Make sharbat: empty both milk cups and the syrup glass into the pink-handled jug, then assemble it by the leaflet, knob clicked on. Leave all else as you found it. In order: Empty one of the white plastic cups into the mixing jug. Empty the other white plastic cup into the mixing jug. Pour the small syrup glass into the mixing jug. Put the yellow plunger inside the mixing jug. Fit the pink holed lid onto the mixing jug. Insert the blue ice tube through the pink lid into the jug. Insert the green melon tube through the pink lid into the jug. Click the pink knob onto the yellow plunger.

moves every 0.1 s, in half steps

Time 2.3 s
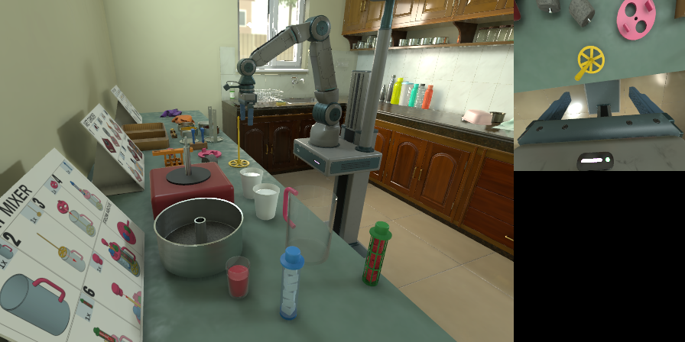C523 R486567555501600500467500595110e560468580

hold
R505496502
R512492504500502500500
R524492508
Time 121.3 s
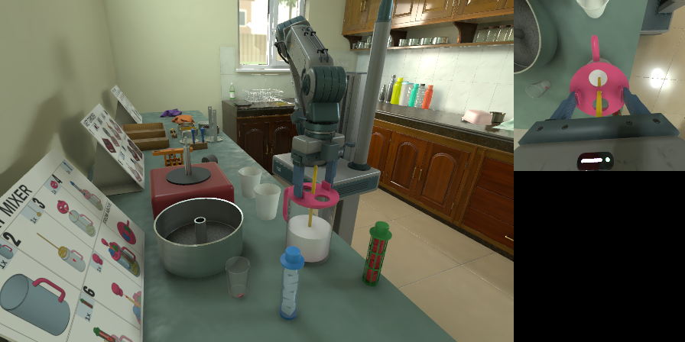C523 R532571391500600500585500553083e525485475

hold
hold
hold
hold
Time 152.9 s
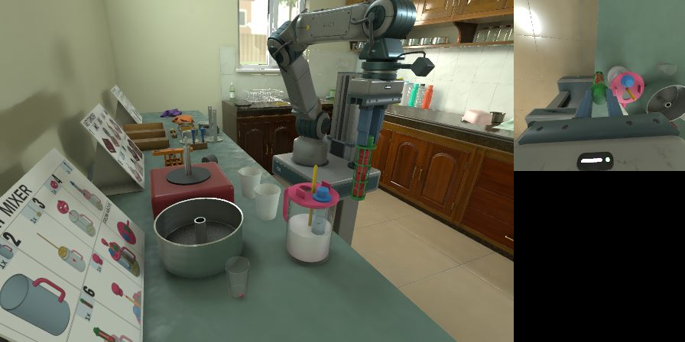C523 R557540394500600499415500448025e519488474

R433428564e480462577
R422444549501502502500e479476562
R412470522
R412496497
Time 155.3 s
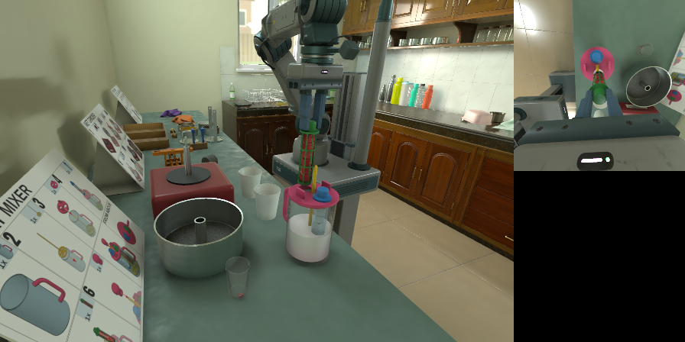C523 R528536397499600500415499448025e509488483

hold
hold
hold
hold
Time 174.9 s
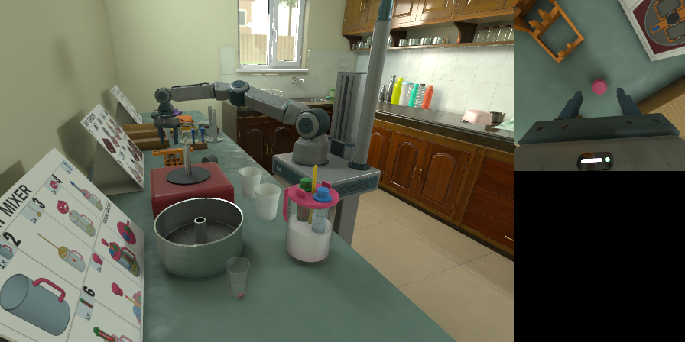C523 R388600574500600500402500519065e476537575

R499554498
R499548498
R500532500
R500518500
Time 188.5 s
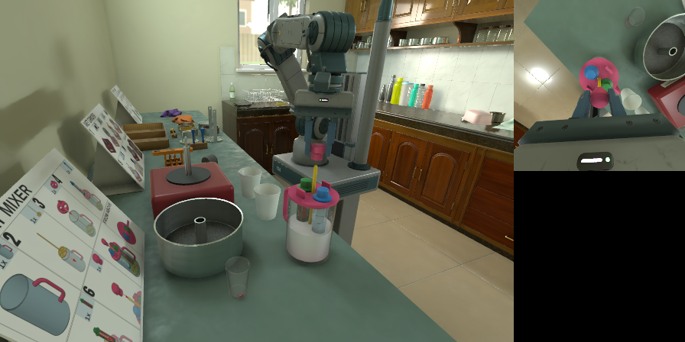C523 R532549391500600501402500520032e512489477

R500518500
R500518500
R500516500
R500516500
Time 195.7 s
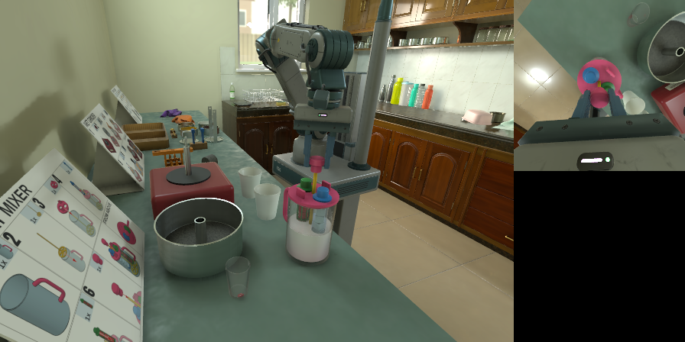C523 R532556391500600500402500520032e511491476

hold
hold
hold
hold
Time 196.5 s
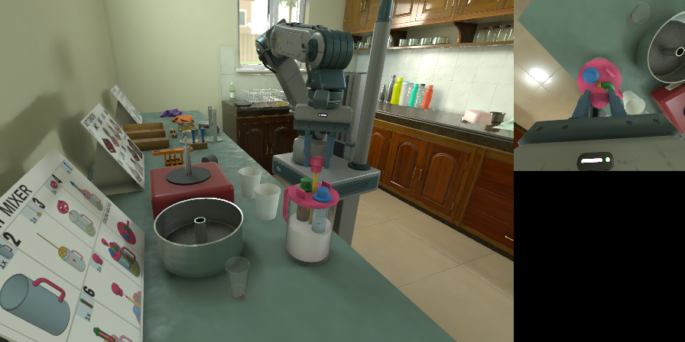C523 R532556391500600500402500520032e511491476

hold
hold
hold
R502494499
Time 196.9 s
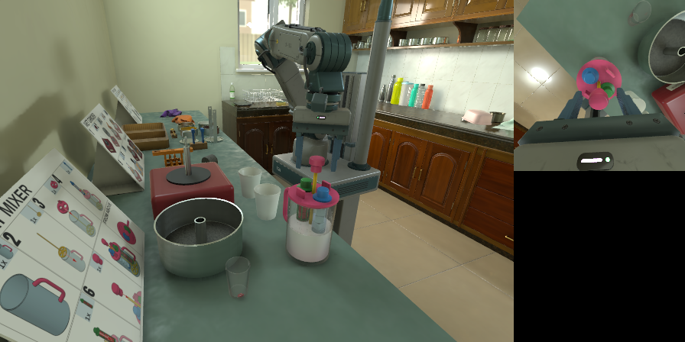C523 R532557391501600501402500520064e510491476

R500482500
R501462504
R503432516
R505410526500500500540
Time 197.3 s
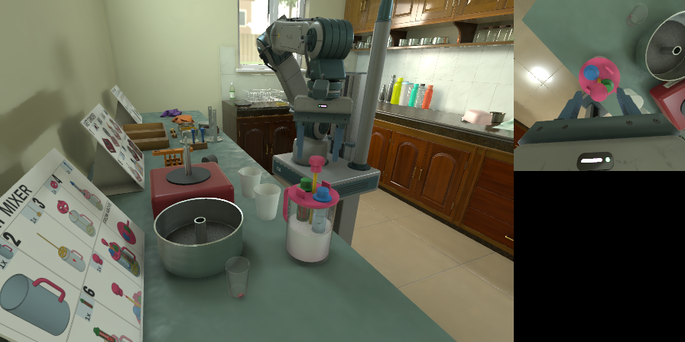C523 R533549392501600501402501520064e512489478

R507398538501500502540e521466537
R506400540501500502534e520468538
R506424534500500500500e516476528
R504452522
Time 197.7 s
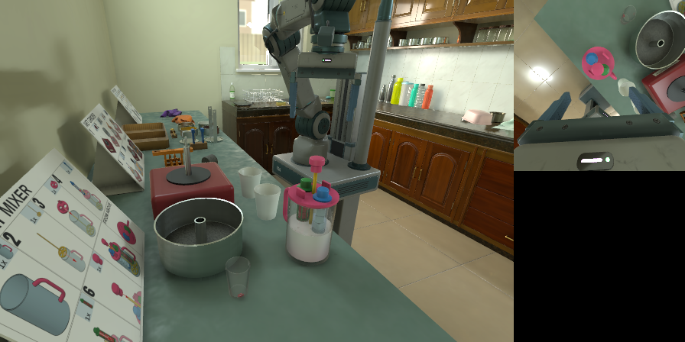C523 R534531399500600500402500520110e516482485

R501478510
hold
hold
hold
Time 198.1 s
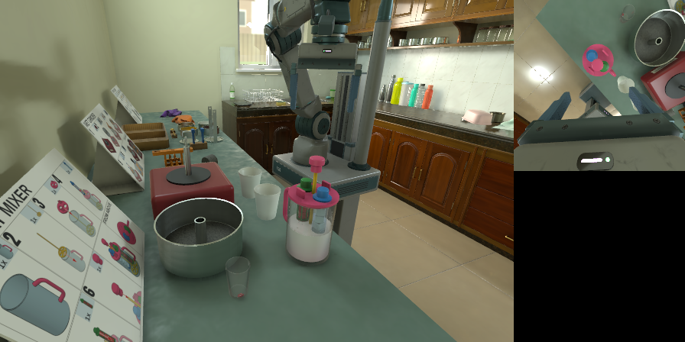C523 R534526401500600501402500520110e517481486

hold
hold
hold
hold
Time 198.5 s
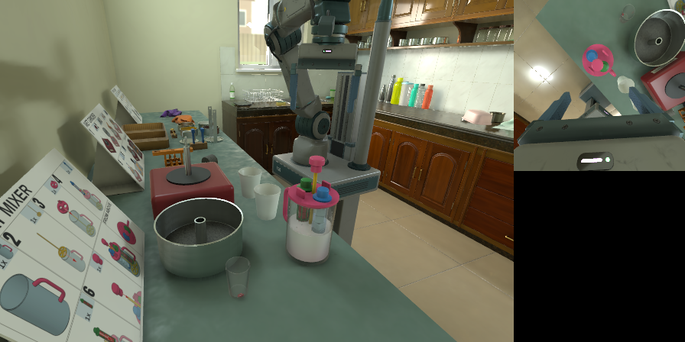C523 R534527401500600501402500520110e517482486

hold
hold
hold
hold
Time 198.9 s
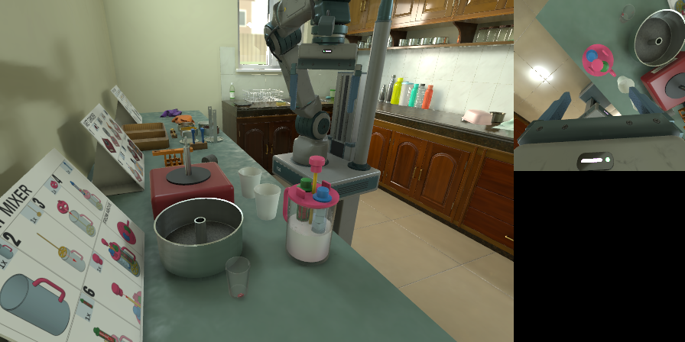C523 R534527401500600501402500520110e517482486

hold
hold
hold
hold
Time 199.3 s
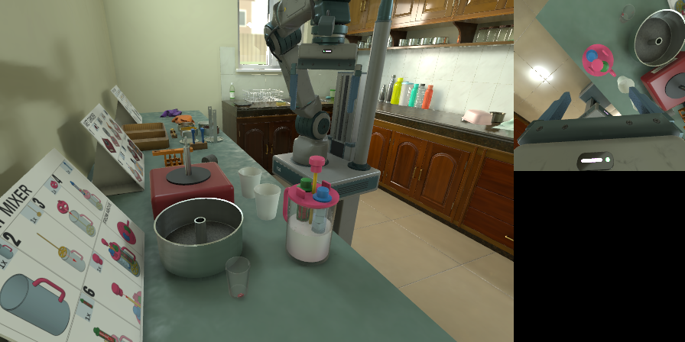C523 R534527401500600501402500520110e517482486

hold
hold
hold
hold
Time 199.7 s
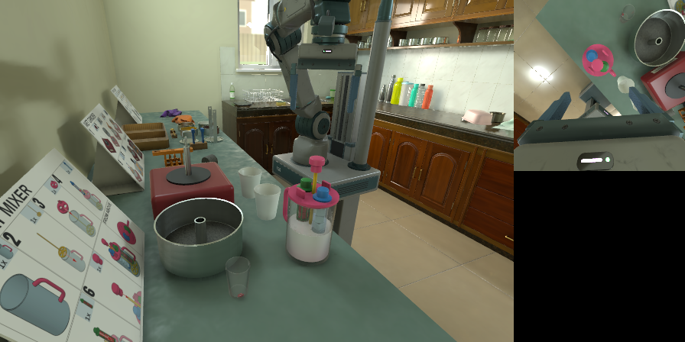C523 R534527401500600501402500520110e517482486

hold
hold
hold
hold
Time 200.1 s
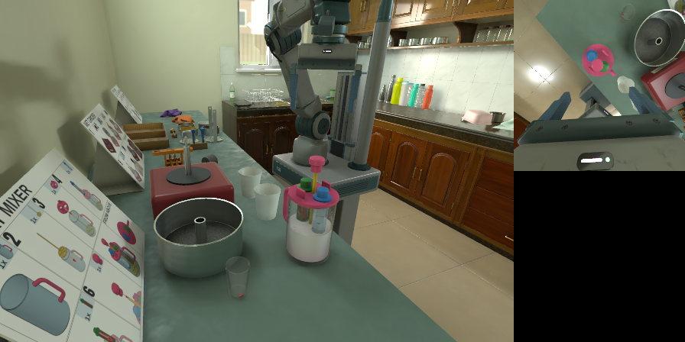C523 R534527401500600501402500520110e517482486

hold
hold
hold
hold
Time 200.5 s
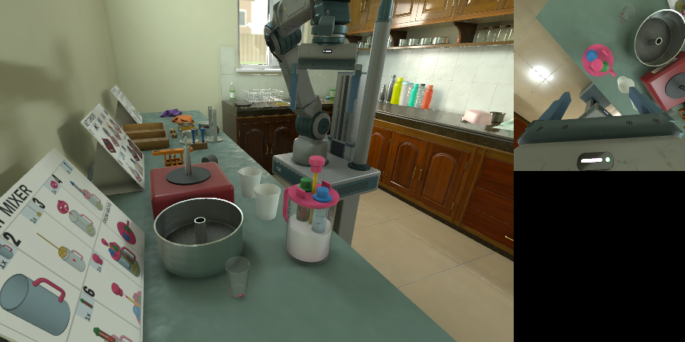C523 R534527401500600501402500520110e517482486

hold
hold
hold
hold
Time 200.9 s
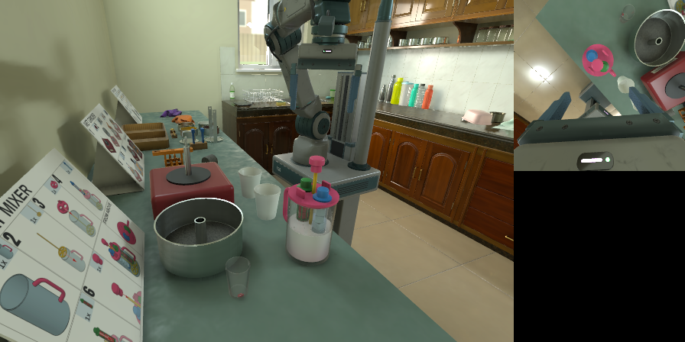C523 R534527401500600501402500520110e517482486

hold
hold
hold
hold
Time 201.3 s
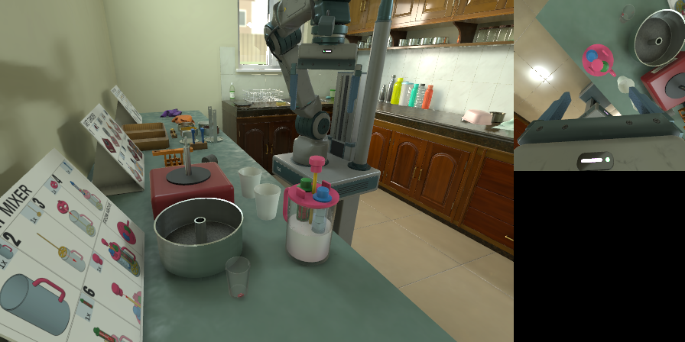C523 R534527401500600501402500520110e517482486

done
